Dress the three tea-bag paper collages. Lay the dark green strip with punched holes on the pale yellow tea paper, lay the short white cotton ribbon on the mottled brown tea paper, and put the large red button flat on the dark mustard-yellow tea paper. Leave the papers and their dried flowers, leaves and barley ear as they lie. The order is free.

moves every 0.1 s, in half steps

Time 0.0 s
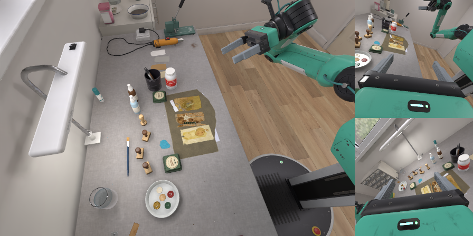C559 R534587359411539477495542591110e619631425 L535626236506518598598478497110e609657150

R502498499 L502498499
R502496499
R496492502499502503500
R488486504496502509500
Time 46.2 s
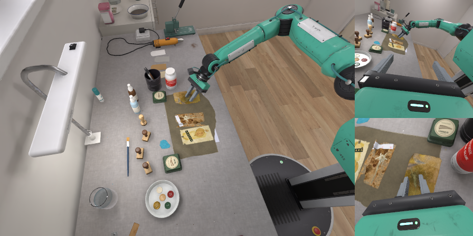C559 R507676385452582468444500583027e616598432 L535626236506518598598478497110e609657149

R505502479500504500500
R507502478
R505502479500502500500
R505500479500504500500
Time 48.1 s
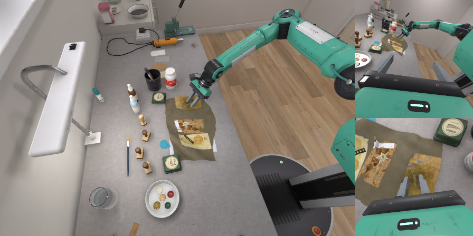C559 R508676376451582470448500585027e615602432 L535626236506518598598478497110e609657149

R500500518500496500500
R502500517502496499500
R502500517502496499500
R500500518500496500500
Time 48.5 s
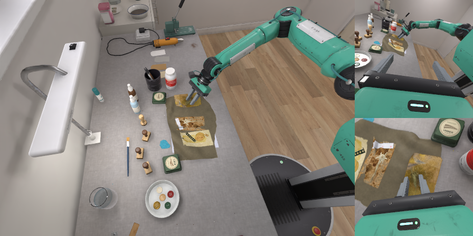C559 R508676379452582469446500584027e616600432 L535626236506518598598478497110e609657149

R499500516500496500500
R499500516502496499500
R500500518502496499500
R500500518500496500500
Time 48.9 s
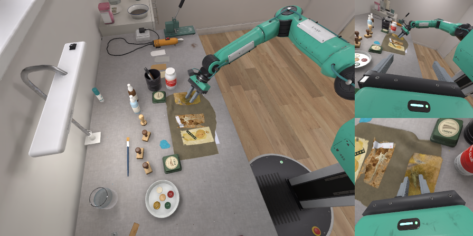C559 R507676383453582467443500582027e616599432 L535626236506518598598478497110e609657149

R501500511500496500500
hold
hold
R503500501
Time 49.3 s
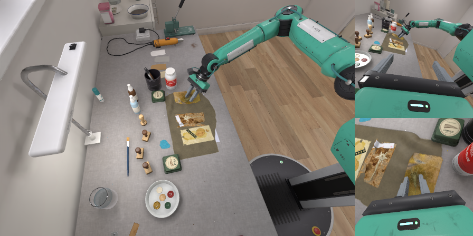C559 R507676385453582466441500581027e616599432 L535626236506518598598478497110e609657149

R502494499
R504484500
R505474502500504500500
R511476503502514499500
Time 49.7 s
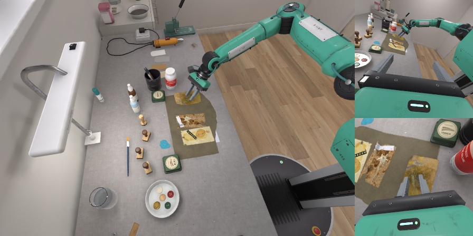C559 R508673385453582467444500583027e617596432 L535626236507518598598478497110e609657149

R515484503502526499508
R518492504501534497500
R521496505500536496500
R523496506501536497500
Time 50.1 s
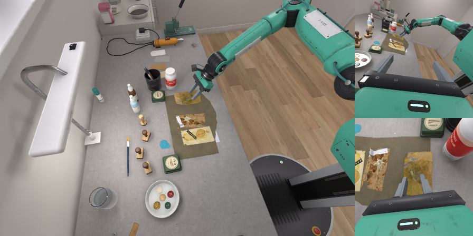C559 R512671386449584481466501594035e618589432 L535626236506518598598478497110e609657149

R523496506501536497500
R523498506501538497500
R523498506501538497500
R524498508502536495500
